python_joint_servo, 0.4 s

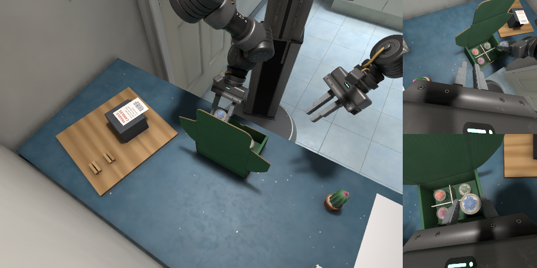R joints 91 0 -137 114 -75 -43 51, 494 -166 136, 56 -20 -81, -33 -95 1, 47. L joints 102 37 -119 118 -26 -15 -75, 539 94 293, 36 -57 -74, -85 -53 0, 16. Torso joints 923. Base. Camera 978 -73 857, -48 -17 -86, -26 97 -4
right.servo_j([1.590, -0.001, -2.383, 1.995, -1.305, -0.750, 0.893])
right.gripper.move(0.047)
left.servo_j([1.780, 0.638, -2.075, 2.061, -0.453, -0.261, -1.314])
left.gripper.move(0.016)
torso.move(0.923)
base.move(0.000, 0.000, 0.000)

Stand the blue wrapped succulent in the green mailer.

right.servo_j([1.568, -0.039, -2.368, 1.956, -1.305, -0.751, 0.867])
right.gripper.move(0.046)
left.servo_j([1.780, 0.640, -2.075, 2.061, -0.453, -0.260, -1.315])
